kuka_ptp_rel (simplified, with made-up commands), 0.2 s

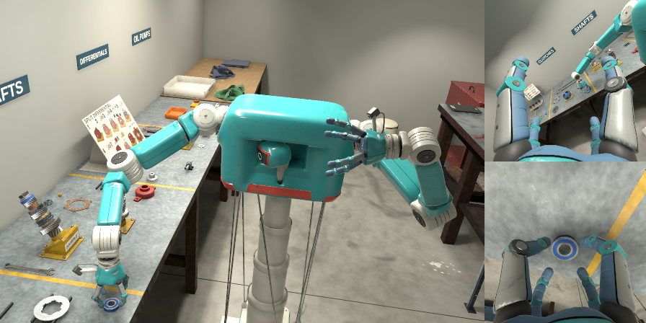R joints 38 55 -47 71 68 -76 -137, 486 -450 38, 1 0 -100, -90 44 -1, 61, tips 0 -37 123, 37 0 123, 0 37 123, -37 0 123. L joints 55 41 -3 108 -66 71 -103, 417 116 566, 2 -99 -14, -99 -4 12, 126, tips 0 73 123, 73 0 123, 0 -73 123, -73 0 123. Torso joints 556. Base. Camera 1363 17 957, -90 -11 -43, -15 99 6

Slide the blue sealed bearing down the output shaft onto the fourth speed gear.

R: PTP_REL {A1 0.04, A2 -1.93, A3 -0.48, A4 -3.83, A5 -0.15, A6 1.34, A7 -2.05}
L: PTP_REL {A1 0.02, A2 -0.02, A3 -0.03, A4 -0.06, A5 -0.02, A6 0.01, A7 -0.03}
